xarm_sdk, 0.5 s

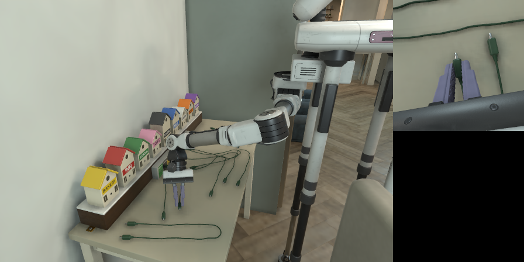R 578 424 37, -20 46 -86, 92 40 0, 12. Base. Camera 257 1086 642, 32 -86 -40, -94 -34 -3
arm.set_servo_cartesian([577.6, 424.5, 37.4, 179.9, -30.2, 113.6])
arm.set_gripper_position(91)
base.move(0.0, 0.0, 0.0)

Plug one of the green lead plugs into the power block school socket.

arm.set_servo_cartesian([607.9, 372.6, 68.8, 179.8, -30.2, 82.0])
arm.set_gripper_position(0)
base.move(0.2, 0.0, 0.0)
